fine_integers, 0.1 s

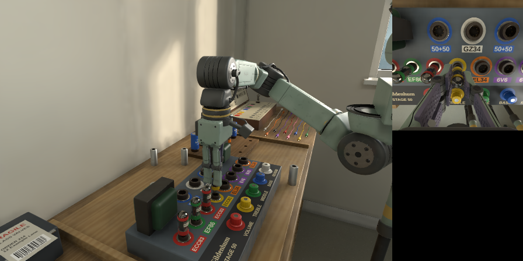R 553 237 135, 0 0 -100, 0 -100 0, 19. Base. Camera 339 727 432, 45 -83 -32, -88 -47 -1
55314,23659,13489,31391,-13,-30,1858,0,0,0

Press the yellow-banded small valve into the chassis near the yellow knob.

55313,23659,12731,31390,-3,-21,0,-6,9,0
